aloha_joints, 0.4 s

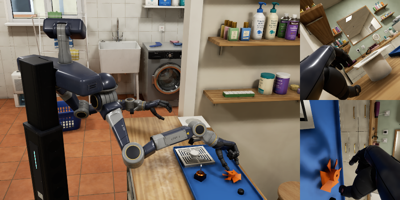R joints 99 57 -66 79 33 -53 -33, 367 -736 71, -12 -65 -75, 98 -17 0, 35, tips 15 12 125, 15 82 126, 6 43 75, -10 40 66, -21 39 60. L joints -1 40 -49 64 -62 22 92, 558 -211 94, 34 -74 -58, -24 52 -82, 54, tips 15 -13 124, 21 -81 125, 4 -81 125, -12 -82 122, -27 -84 109. Torso joints 548. Base. Camera -728 -1178 815, 71 60 -37, 65 -76 2
[-0.010, 0.697, -0.859, 1.124, -1.087, 0.382, 1.609, 0.56, 0.015, -0.013, 0.124, 0.021, -0.081, 0.125, 0.004, -0.081, 0.125, -0.012, -0.082, 0.122, -0.027, -0.084, 0.109, 1.731, 0.989, -1.146, 1.376, 0.570, -0.928, -0.569, 0.37, 0.015, 0.012, 0.125, 0.015, 0.082, 0.126, 0.006, 0.043, 0.075, -0.010, 0.040, 0.066, -0.021, 0.039, 0.060, 0.548, 0.000, 0.000, 0.000]

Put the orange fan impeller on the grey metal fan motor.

[-0.010, 0.697, -0.859, 1.123, -1.087, 0.382, 1.609, 0.56, 0.015, -0.012, 0.124, 0.021, -0.081, 0.125, 0.004, -0.082, 0.125, -0.012, -0.082, 0.122, -0.027, -0.085, 0.109, 1.744, 0.980, -1.148, 1.364, 0.571, -0.913, -0.583, 0.37, 0.015, 0.012, 0.125, 0.015, 0.082, 0.126, 0.006, 0.044, 0.074, -0.010, 0.041, 0.066, -0.021, 0.039, 0.060, 0.548, 0.000, 0.000, 0.000]
